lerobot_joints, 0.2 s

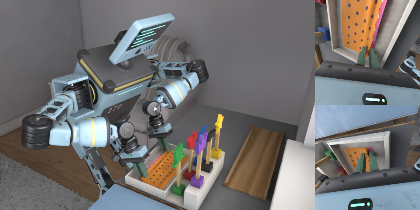R joints 131 61 -109 132 -116 65 -23, 473 -229 34, 39 12 -91, -90 -17 -41, 12. L joints 137 3 -110 114 73 -78 33, 435 -29 34, 41 5 -91, -90 -15 -41, 12. Torso joints 318. Base. Camera 1097 -895 774, -58 70 -42, 77 64 1
{"right_j1.pos": 130.8, "right_j2.pos": 60.7, "right_j3.pos": -108.9, "right_j4.pos": 131.7, "right_j5.pos": -116.3, "right_j6.pos": 65.1, "right_j7.pos": -23.5, "right_grip.pos": 11, "left_j1.pos": 136.7, "left_j2.pos": 3.1, "left_j3.pos": -110.1, "left_j4.pos": 113.9, "left_j5.pos": 72.9, "left_j6.pos": -78.3, "left_j7.pos": 33.4, "left_grip.pos": 11, "t1.pos": 318.1, "forward.pos": 0.0, "left.pos": 0.0, "turn_left.pos": 0.0}

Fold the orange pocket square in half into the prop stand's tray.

{"right_j1.pos": 131.7, "right_j2.pos": 61.7, "right_j3.pos": -108.3, "right_j4.pos": 133.2, "right_j5.pos": -115.3, "right_j6.pos": 66.1, "right_j7.pos": -23.5, "right_grip.pos": 11, "left_j1.pos": 137.5, "left_j2.pos": 2.9, "left_j3.pos": -109.0, "left_j4.pos": 114.8, "left_j5.pos": 73.9, "left_j6.pos": -79.2, "left_j7.pos": 34.0, "left_grip.pos": 11, "t1.pos": 318.1, "forward.pos": 0.0, "left.pos": 0.1, "turn_left.pos": 0.0}
